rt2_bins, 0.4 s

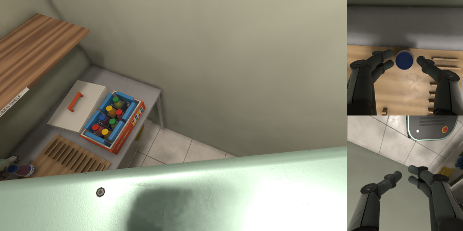R 183 -237 837, 15 0 -99, -1 100 0, 12, tips 0 -15 146, 12 14 147, -12 14 147. L 277 768 915, 19 39 -90, 86 -51 -3, 45, tips 0 31 146, 12 -31 147, -12 -30 146. Base. Camera 112 -4 1668, 44 -4 -90, -10 -100 0

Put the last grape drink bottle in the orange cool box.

0 128 128 128 128 128 128 231 128 128 128 128 128 128 128 128 128 127 127 124 128 128 128 173 128 125 127 128 131 127 128 130 128 128 128 128
